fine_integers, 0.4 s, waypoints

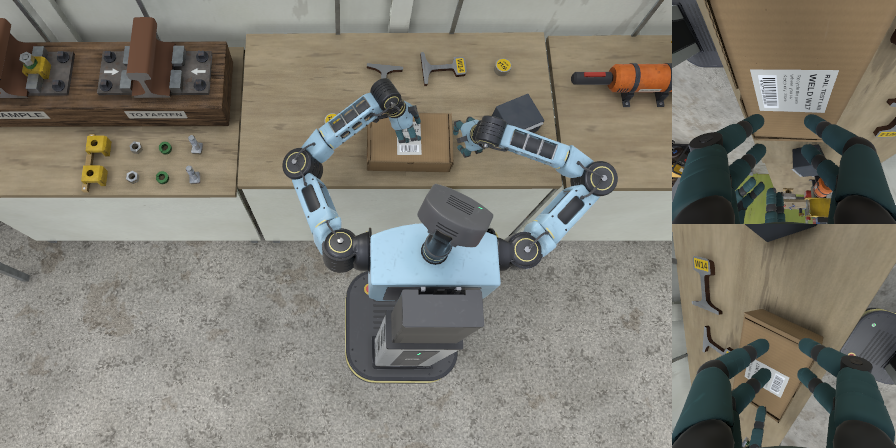R 451 -132 177, 36 12 -93, -88 -30 -38, 30, tips 19 -23 131, 19 23 131, -19 23 131, -19 -23 131. L 489 20 153, -3 -42 -91, 100 -2 -2, 41, tips 19 29 131, 19 -28 131, -19 -28 131, -19 28 131. Base. Camera -330 225 1789, 30 1 -95, 1 -100 -1
45056,-13165,17658,-22849,16360,-3262,2964,1855,-2277,13075,1857,2307,13102,-1857,2307,13086,-1857,-2256,13073,48886,1970,15275,20063,19730,-4710,4069,1877,2853,13134,1857,-2836,13104,-1857,-2810,13104,-1857,2803,13099,0,0,0

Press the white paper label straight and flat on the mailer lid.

45059,-13074,17639,-22851,16363,-3267,2950,1855,-2231,13073,1857,2260,13096,-1857,2273,13050,-1857,-2214,13069,49010,7347,20302,20080,19733,-4740,4141,1840,2900,13063,1857,-2891,13093,-1857,-2848,13145,-1857,2843,13140,7,-9,1
